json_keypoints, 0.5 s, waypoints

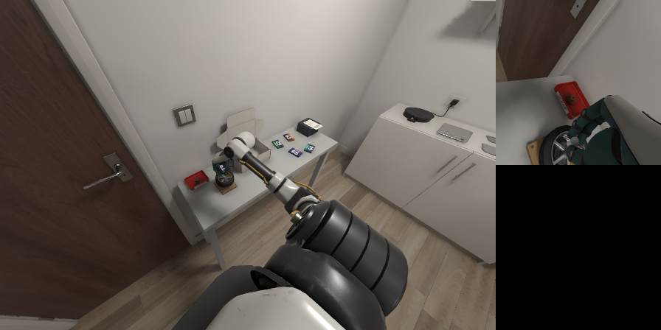R 491 -384 120, 0 0 -100, 91 41 0, 6, tips 15 35 124, 23 57 125, 6 55 125, -10 41 57, -22 41 52. Base. Head -48 45. Camera 50 -67 708, 47 -53 -71, -75 -67 1
{"arm": {"points": [491.5, -384.4, 239.8, 479.2, -389.8, 119.9, 503.4, -378.9, 119.8], "thumb": [15.5, 34.5, 123.8], "index": [23.5, 57.2, 124.9], "middle": [6.1, 54.8, 125.1], "ring": [-9.7, 40.9, 57.2], "little": [-21.7, 41.0, 51.6]}, "base": [0.0, 0.0, 0.000], "head": [-0.843, 0.777]}

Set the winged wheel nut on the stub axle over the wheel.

{"arm": {"points": [502.0, -399.1, 230.7, 492.5, -402.9, 110.7, 510.8, -394.9, 110.6], "thumb": [16.5, 45.7, 120.8], "index": [22.5, 52.0, 123.1], "middle": [6.0, 49.5, 122.6], "ring": [-10.6, 42.3, 55.9], "little": [-21.6, 41.8, 51.2]}, "base": [0.0, 0.1, 0.000]}
